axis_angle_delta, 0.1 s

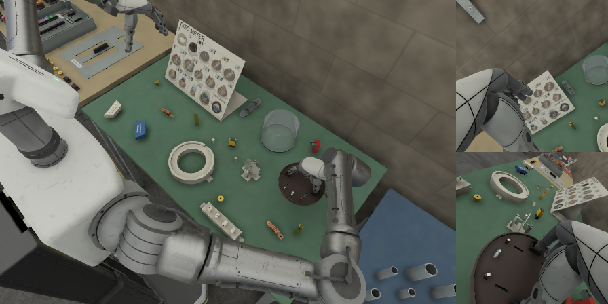R 598 -333 132, 0 1 -100, 3 100 1, 65, tips 10 -4 134, 16 106 136, 7 48 68, -11 47 60. L 439 214 531, 0 0 -100, -100 0 0, 104, tips 9 10 133, 25 -112 135, 6 -113 135, -11 -113 131. Base. Camera 80 -446 1044, 39 37 -84, 69 -73 1

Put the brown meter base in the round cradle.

right position: -2.1 4.7 0.4; rotation: 1.00 0.08 0.05 0.5; gripper: 4.9; thumb: 0.1 2.9 0.1; index: 0.1 -2.7 0.2; middle: 0.0 -0.1 0.0; ring: 0.0 -0.1 0.0
left position: 0.0 0.0 0.0
base: 0.0 0.0 0.0
